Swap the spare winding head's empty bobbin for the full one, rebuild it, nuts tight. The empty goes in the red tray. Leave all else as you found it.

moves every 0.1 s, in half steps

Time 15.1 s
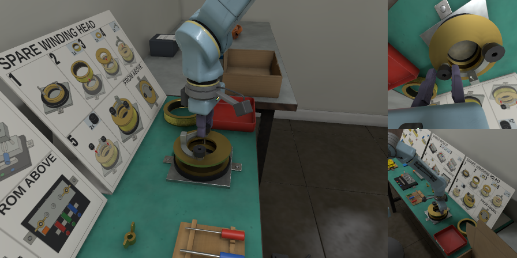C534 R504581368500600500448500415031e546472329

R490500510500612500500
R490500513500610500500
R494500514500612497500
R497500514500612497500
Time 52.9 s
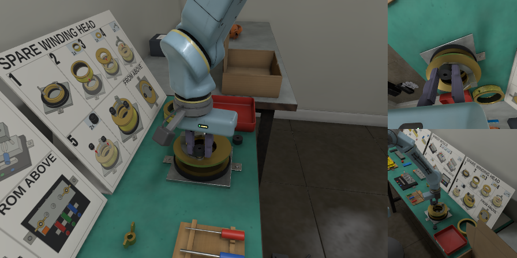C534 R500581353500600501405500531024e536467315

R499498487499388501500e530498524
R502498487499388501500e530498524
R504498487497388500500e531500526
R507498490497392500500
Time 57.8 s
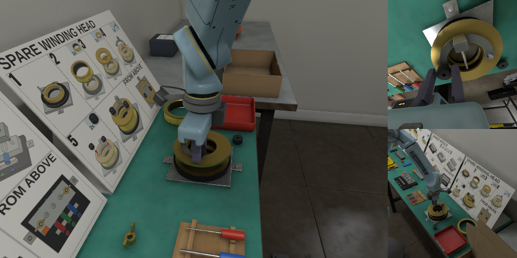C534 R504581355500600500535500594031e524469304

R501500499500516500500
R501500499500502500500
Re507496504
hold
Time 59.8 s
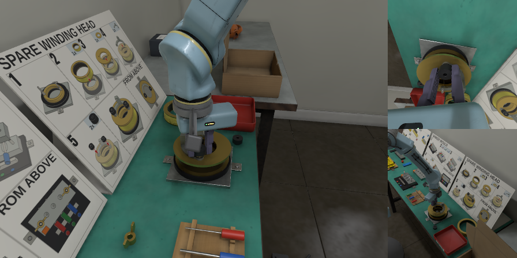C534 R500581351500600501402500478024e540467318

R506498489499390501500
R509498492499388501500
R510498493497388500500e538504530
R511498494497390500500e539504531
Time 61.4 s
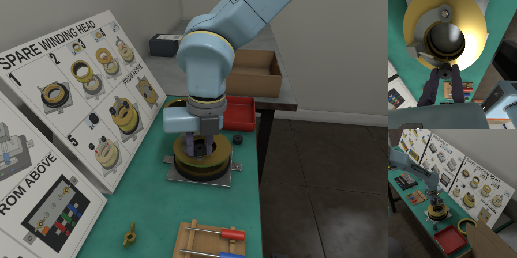C534 R506581352500600500600500510024e564474339

R504498501500502500510
R507498501500506500507
R506500497500532500500
R500502492500562500500
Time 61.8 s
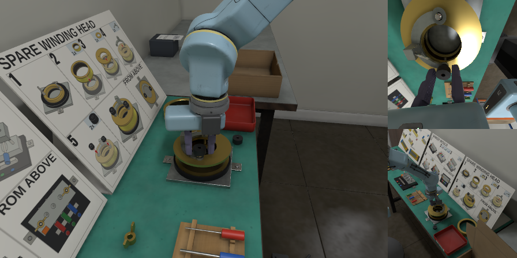C534 R507581352500600500600500499031e564473338

R496500487499586499500
R496500487500600500500e476484476
R493500487501606499500e473486473
R492500489501608499500
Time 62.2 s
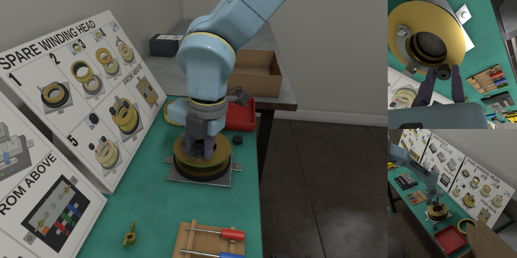C534 R506581349500600500581500442031e558470333

R487500490500608500500
R487500493500608500500
R484500498501610499500
R484500501501610499500
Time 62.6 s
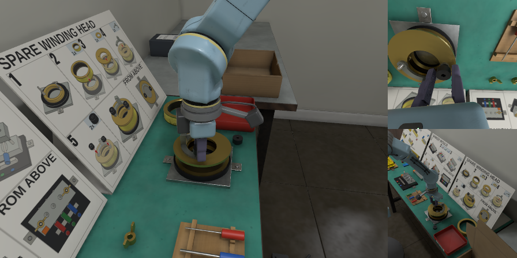C534 R503581348500600500500500400031e550467326

R487500504500610500500
R487498504500610500500
R487500507500612500500e472500480
R489500511501610499500e473502484
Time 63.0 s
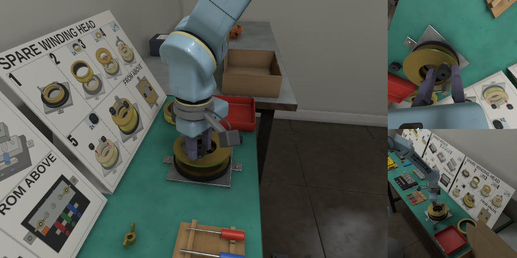C534 R500581349499600500426500433031e544467321

R494500514501612499500e470502481
R496500513500610500500
R498500516500610500500
R501502516499610499500
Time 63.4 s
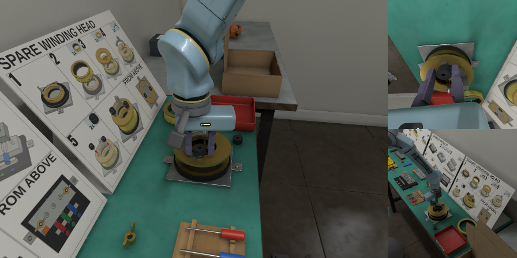C534 R499581352500600500401500512031e537467316

R504500513500610500500
R510500513500612500500
R511500509500610500500
R511500509501610499500
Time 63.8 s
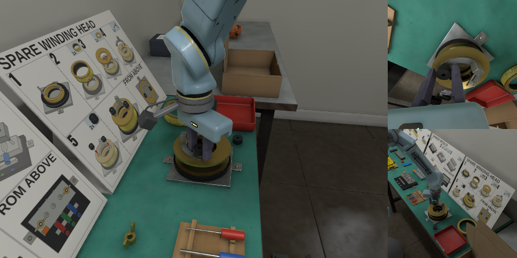C534 R501581355500600500444500583031e532468311

R513500504500610497500e478504477
R514500503500608500500
R514500500500600500500
R510500496500582500500
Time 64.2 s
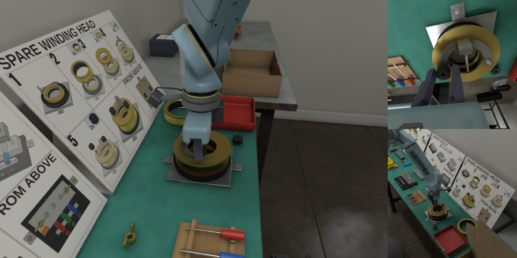C534 R503581355500600500522500598031e526469306

R506502494500548500500
R503500497
R501500501500502500500
hold
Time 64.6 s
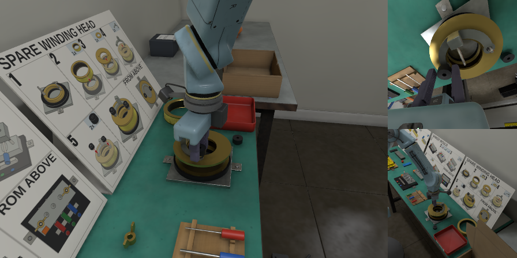C534 R504581355500600500543500591031e525469304

R500500500500498500469
R499500499
R497500497500498500500
R497500500500476500500
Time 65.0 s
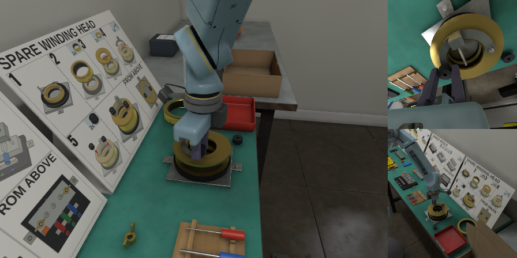C534 R504581354500600500542500591024e525469304

R493498501500444500500
R490498501500418500500
R489498500500398500500
R489498497500390500500e531492529
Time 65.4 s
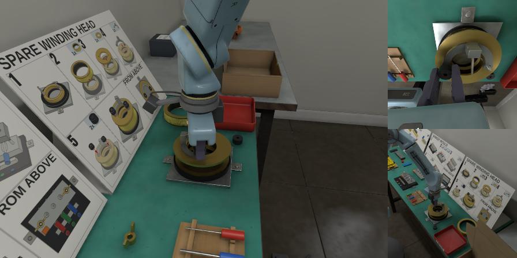C534 R502581355500600500485500599024e528468308

R487498496499388501500
R490498493499390501500
R492496491499388501500
R493496490499388501500
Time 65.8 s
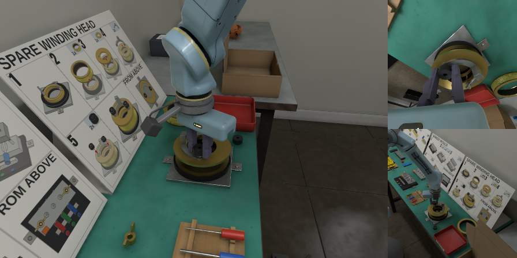C534 R500581353500600500415500553024e534467313

R496496487499390501500
R499496487499390501500
R502496487499388501500
R503494489499392501500e534498526
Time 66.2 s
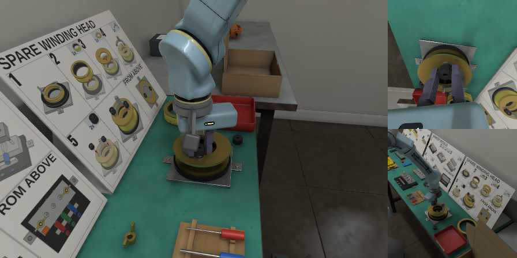C534 R500581351500600501404500471024e540467318

R506494489499392501500e535498527
R509494492499388501500e535500524
R510494493499388499500e535502524
R511494494500388500500
